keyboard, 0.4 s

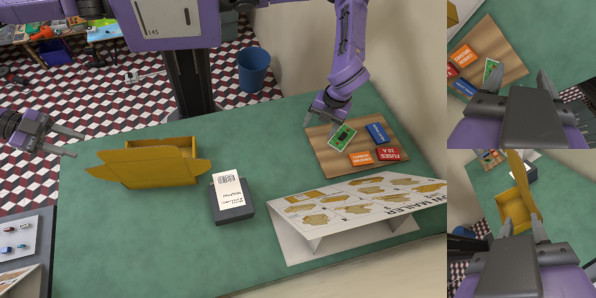R -391 550 299, 84 54 -11, -19 9 -98, 39. L 287 665 417, -3 100 -7, -85 1 52, 71. Camera 779, -2 89 46, 100 2 0

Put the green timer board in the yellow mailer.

R> d20 r1 s33 k5 q12 l6 L> d77 f14 w9 i2 e7 l1 z3
